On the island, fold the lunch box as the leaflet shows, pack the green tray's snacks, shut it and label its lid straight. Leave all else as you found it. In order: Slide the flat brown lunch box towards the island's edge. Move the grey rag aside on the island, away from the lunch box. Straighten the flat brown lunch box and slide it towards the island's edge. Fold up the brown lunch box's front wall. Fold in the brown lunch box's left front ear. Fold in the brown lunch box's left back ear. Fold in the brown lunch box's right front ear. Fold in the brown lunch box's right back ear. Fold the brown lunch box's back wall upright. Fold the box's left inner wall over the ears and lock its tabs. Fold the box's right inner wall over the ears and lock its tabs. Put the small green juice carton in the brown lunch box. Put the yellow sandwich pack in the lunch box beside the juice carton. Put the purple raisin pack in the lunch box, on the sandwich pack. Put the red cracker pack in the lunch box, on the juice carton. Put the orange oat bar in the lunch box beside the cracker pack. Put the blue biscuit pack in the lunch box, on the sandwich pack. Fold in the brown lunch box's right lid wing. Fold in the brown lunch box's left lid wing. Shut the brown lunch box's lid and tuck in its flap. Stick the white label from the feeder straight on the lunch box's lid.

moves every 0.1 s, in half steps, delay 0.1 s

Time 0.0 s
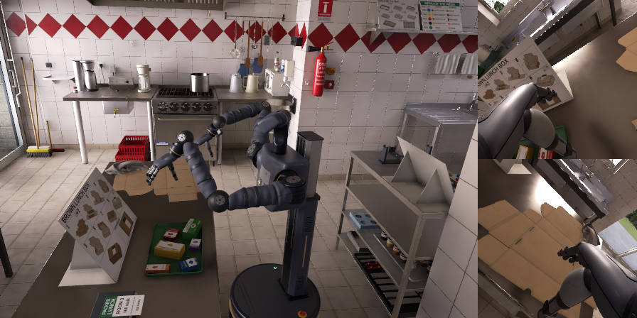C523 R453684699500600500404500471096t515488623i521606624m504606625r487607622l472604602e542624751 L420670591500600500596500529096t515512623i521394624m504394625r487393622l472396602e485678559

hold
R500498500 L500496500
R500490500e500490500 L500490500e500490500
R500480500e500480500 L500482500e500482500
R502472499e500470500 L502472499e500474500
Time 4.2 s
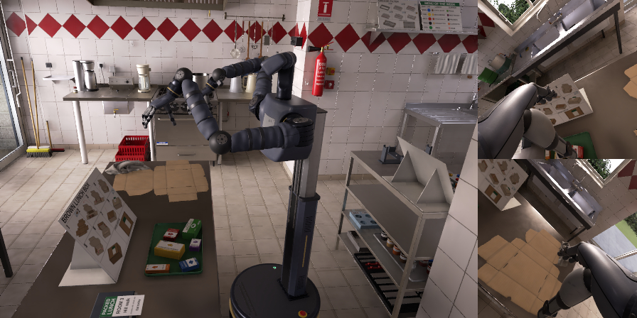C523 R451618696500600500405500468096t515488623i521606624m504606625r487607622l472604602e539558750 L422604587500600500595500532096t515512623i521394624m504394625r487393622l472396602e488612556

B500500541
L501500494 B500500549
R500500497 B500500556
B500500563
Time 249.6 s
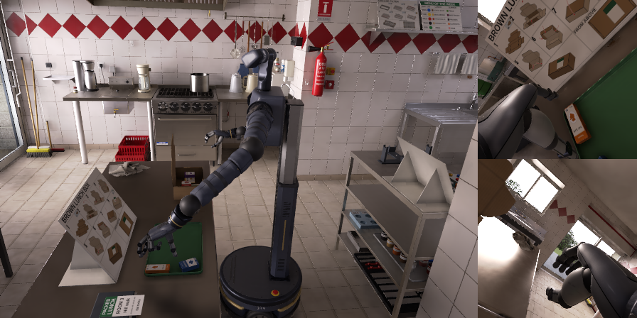C523 R460687760433574492426433490035t515522624i521573625m504572625r487573622l472575609e586652780 L434699496494599485600507506096t515512623i523399626m506394625r490460566l479461560e515614545

L493554500510502500500e470560516
L499544498506500501500e479550512
L497532500e484536511
L500524500500500500500e488526511
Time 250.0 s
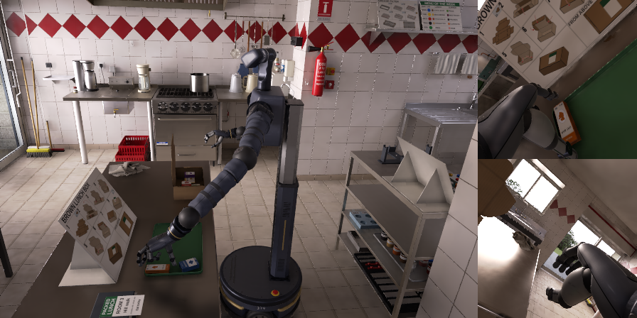C523 R459687760434574492426433490035t515522624i521573625m504572625r487573622l472575609e586652780 L433709496493599491600507506096t515512623i523399626m507394625r490460566l479461560e510625548

L501512502
Lt500498500i500498499m500501500
L504500499t500498501m500502500
L510500500t500496501i500499499m500504500
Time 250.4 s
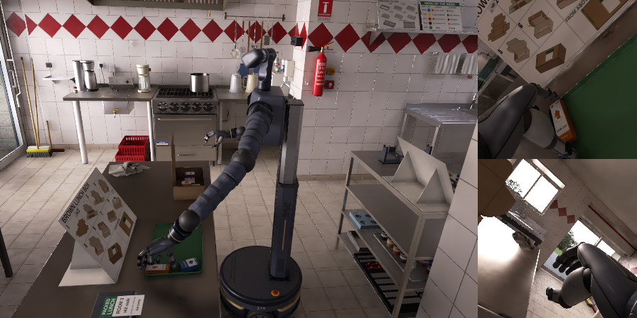C523 R459687760434574492426433490035t515522624i521573625m504572625r487573622l472575609e586652780 L433711496494599491600507506096t515511623i523400626m506395625r490460566l479461560e509627548

L511500502t500494502m500502501
L511498502t500490503i501500500m500504501r500500498l500499498
L512498499t500485503i500503501m500506501r500500497l500500497e515500497
L510500498t500487502m500506500r500500497l501500497e513502498
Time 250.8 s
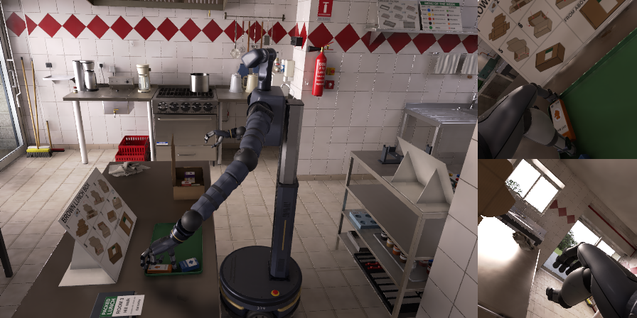C523 R460687760434574492426433490035t515522624i521573625m504572625r487573622l472575609e586652780 L436710496493599491600507506084t515501626i523403627m506400626r490460564l479461558e512626547

L506506501501500492500t500486502i500505501m500506500r500500497l501500497e498506504
L501508502501500484500t501487501i500508501m500506500r500500497
Li500510502m500508500r500500497l500500498
Lr500500497l500500498
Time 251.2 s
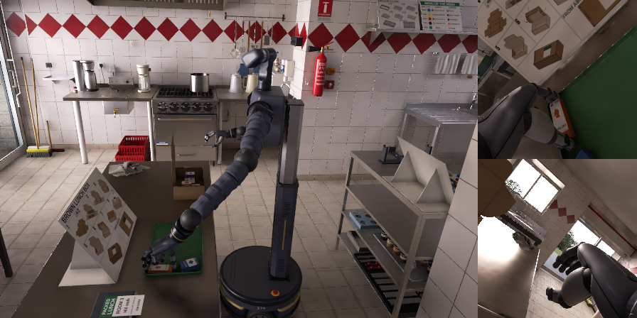C523 R460687761434574492426433490035t515522624i521573625m504572625r487573622l472575609e586652780 L436711496499600491600501506081t515498627i523402627m506401626r490460560l479461555e511626548

Lt500487500i500510501l500499498
Lr500499498l500499498
Lr500499498
hold
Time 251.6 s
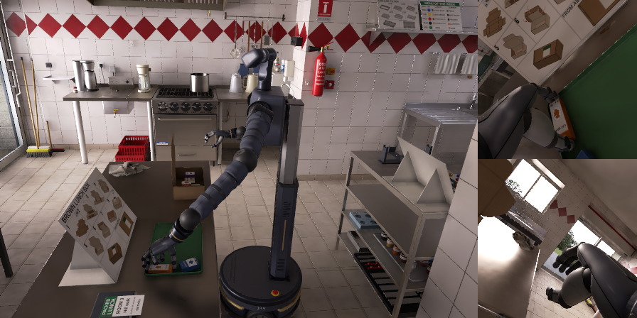C523 R460687760433574492426433490035t515522624i521573625m504572625r487573622l472575609e586652780 L437711496499600491600501506080t515498626i524403626m507402625r490459557l479460552e511627548

Lt501484500i499510501m500509500r499499499l500499499
L501506502500500497500
hold
L503502500i500510501r500498499l500499499
L503492500
L503480500
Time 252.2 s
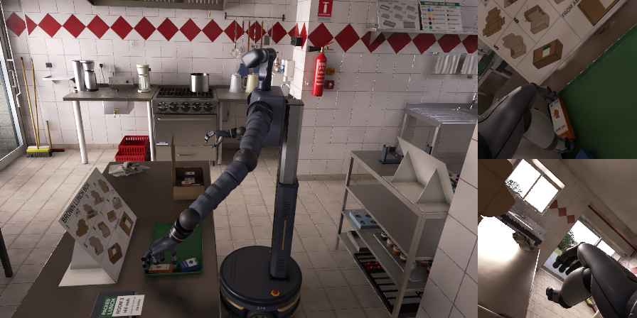C523 R459687760434574492426433490035t515522624i521573625m504572625r487573622l472575609e586652780 L437711496500600491600500506080t515499625i524404626m507403625r490457556l478458551e511626547

L500466500
L500458500
L500450500
L500458500
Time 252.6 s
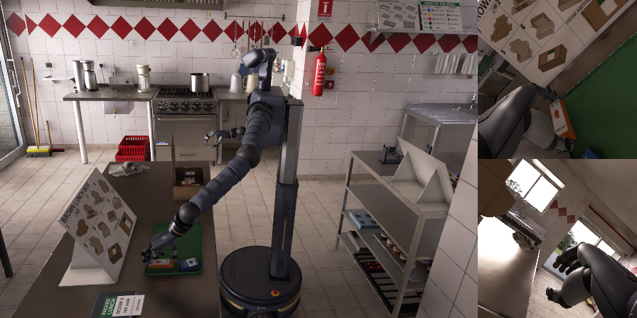C523 R460687760434574492426433490035t515522624i521573625m504572625r487573622l472575609e586652780 L437702496500600491600500506080t515499625i524404626m507403625r490457556l478458551e514619545

L500480500
hold
hold
hold
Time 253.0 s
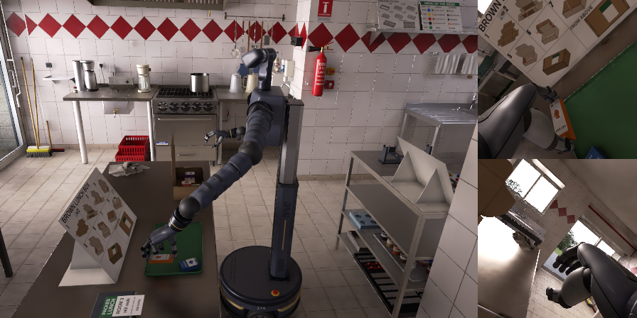C523 R459687760434574492426433490035t515522624i521573625m504572625r487573622l472575609e586652780 L437700496500600491600500506080t515499625i524404626m507403625r490457556l478458551e515617545

hold
L501498502
L500498503
hold
hold
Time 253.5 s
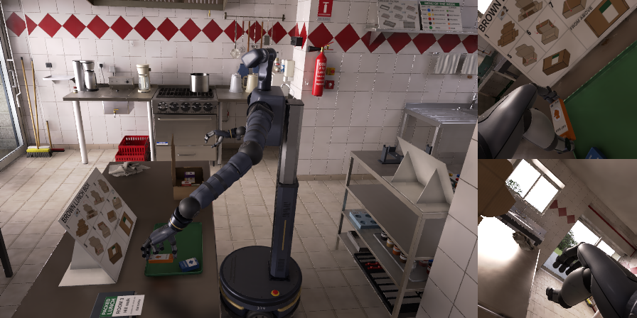C523 R459687760434574492426433490035t515522624i521573625m504572625r487573622l472575609e586652780 L437700496500600491600500506080t515499625i524404626m507403625r490457556l478458551e515617545

hold
L501488519500506500500
L503480542499514498500
L506478564499522498500
L507482580499526498500
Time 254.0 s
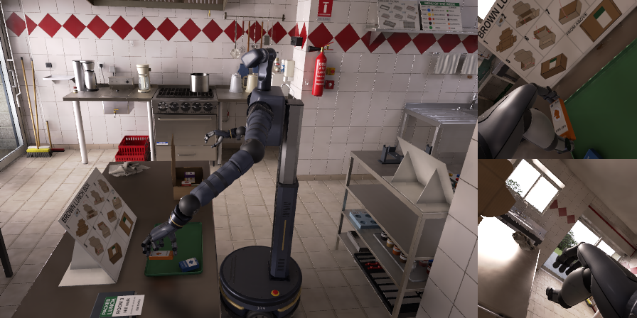C523 R459687760434574492426433490035t515522624i521573625m504572625r487573622l472575609e586652780 L437697502500600491600500499080t515499625i524404626m507403625r490457556l478458551e519611544

L508484595500530500500
L510486605502534499500
L510486608502534499500
L510486608502532499500
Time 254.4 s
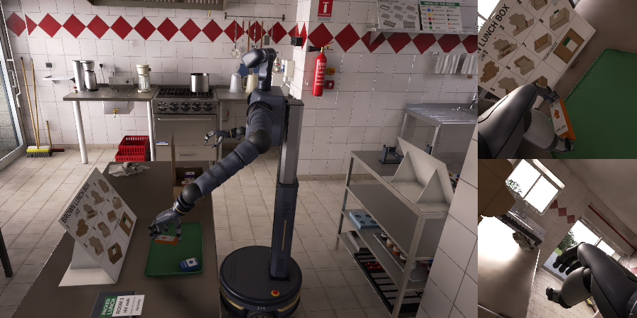C523 R459687760434574492426433490035t515522624i521573625m504572625r487573622l472575609e586652780 L439694523499600490597499476080t515499625i524404626m507403625r490457556l478458551e524601543

L510486608502530499500
L510486608503528500500
L510488608503526500500t502483500i499509501m499507500
L508488609500524500500e506492501
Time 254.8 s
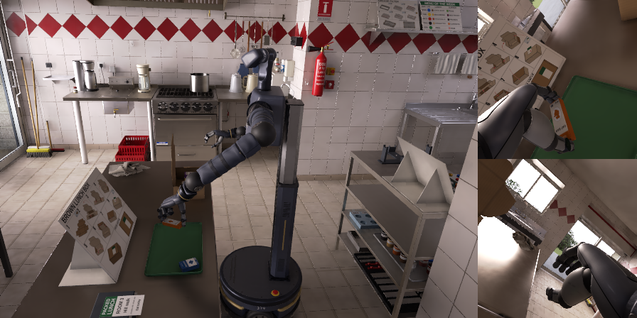C523 R459687760434574492426433490035t515522624i521573625m504572625r487573622l472575609e586652780 L441691546497600491590499456080t515499625i524404626m507403625r490457556l478458551e527596543

L508490609500524500500
L508488609500524500500
L508488609502522499500
L508490609502522499500
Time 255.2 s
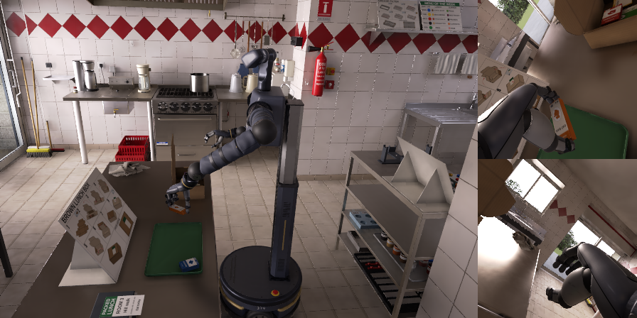C523 R460687760434574492426433490035t515522624i521573625m504572625r487573622l472575609e586652780 L442688570495600491580499440080t516499625i523404626m506403625r490457556l478458551e526595543

L508492609500522500500
L508492609500522500500
L508492609499522498500t499483501
L508492609499522498500
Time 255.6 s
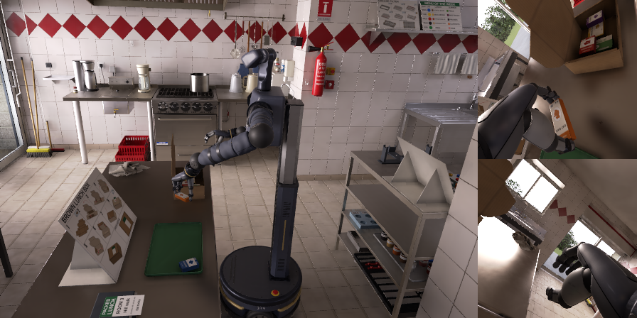C523 R460687760434574492426433490035t515522624i521573625m504572625r487573622l472575609e586652780 L444686593494600492569498428080t516499625i523404626m506403625r490457556l478458551e522603543

L508492609502524499500
L508494609502526499500
L510498608500528500500
L510502608500530500500
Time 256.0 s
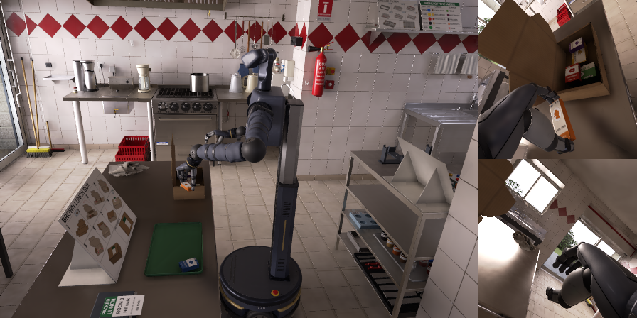C523 R460687760434574492426433490035t515522624i521573625m504572625r487573622l472575609e586652780 L446685614494600493557497418080t515499625i523404626m506403625r490457556l478458551e517616544

L511506607502532499500e442586539
L513510603503536500500e441574544
L513520591503536500500
L512532577503534500500
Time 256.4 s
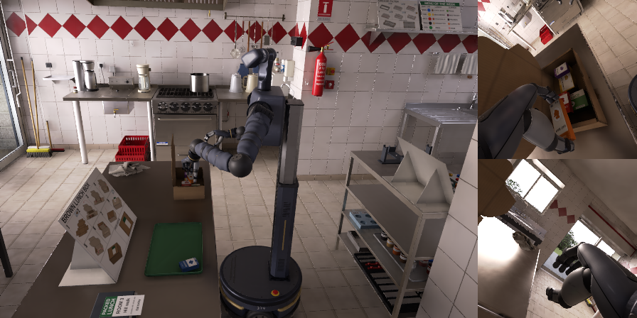C523 R459687760434574492426433490035t515522624i521573625m504572625r487573622l472575609e586652780 L448687639492600495532498405080t515499625i523404626m506403625r490457556l478458551e502638555

L511540554503528500500
L509542533503520500500
L506540515503510500500
L503534505503504500500
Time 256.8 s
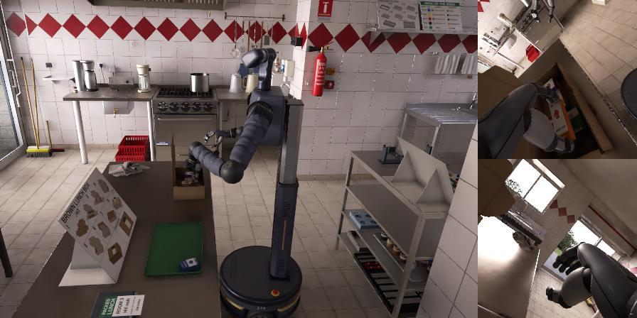C523 R459687760434574492426433490035t515522624i521573625m504572625r487573622l472575609e586652780 L450695650491600498514500401080t515499625i523404626m506403625r490457556l478458551e498646560

L500528500
L499524498500500500500
L497520500
L492516499
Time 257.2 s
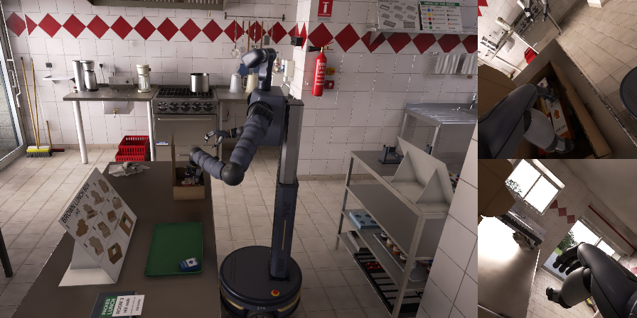C523 R460687760434574492426433490035t515522624i521573625m504572625r487573622l472575609e586652780 L450701650491600499514500401080t515499625i523404626m506403625r490457556l478458551e499648561

L486510498
L483508497
L488506496t500486501i500507501m500506501
Lt500490501i500505501m500504501
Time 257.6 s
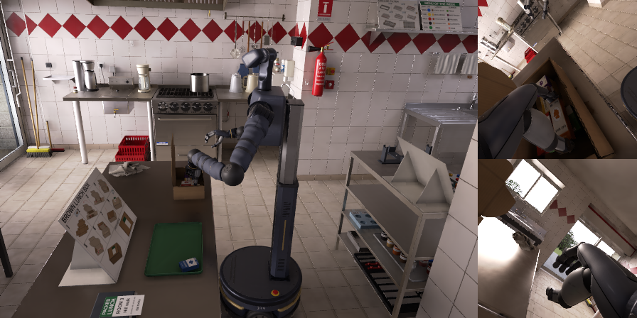C523 R460687760433574492426433490035t515522624i521573625m504572625r487573622l472575609e586652780 L448702650491600500513501401080t515499625i523405626m506404625r490457556l478458551e498648562

Lt500497500i500502500m500502500
L496506498t500501500i499499500m500499500
Lt500502500i499498500m500498500
hold
